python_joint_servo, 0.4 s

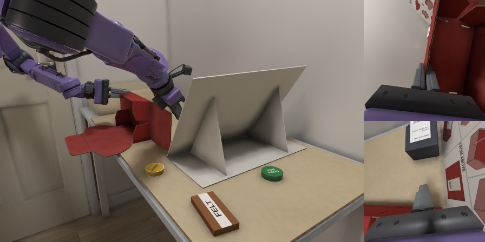R joints 63 52 92 98 35 51 44, 594 -185 883, 54 23 -81, 12 -97 -19, 0. L joints 22 48 110 114 -66 48 0, 508 84 919, 91 -37 -16, -17 0 -99, 7. Torso joints 826. Base. Camera 220 -837 1112, 48 82 -31, 86 -51 -2
right.servo_j([1.108, 0.902, 1.610, 1.718, 0.611, 0.887, 0.767])
right.gripper.move(0.000)
left.servo_j([0.387, 0.838, 1.925, 1.994, -1.146, 0.836, -0.006])
left.gripper.move(0.007)
torso.move(0.826)
base.move(0.000, 0.000, 0.000)

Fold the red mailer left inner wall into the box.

right.servo_j([1.090, 1.002, 1.601, 1.844, 0.585, 0.892, 0.806])
left.servo_j([0.385, 0.836, 1.922, 1.991, -1.143, 0.839, -0.012])
left.gripper.move(0.000)
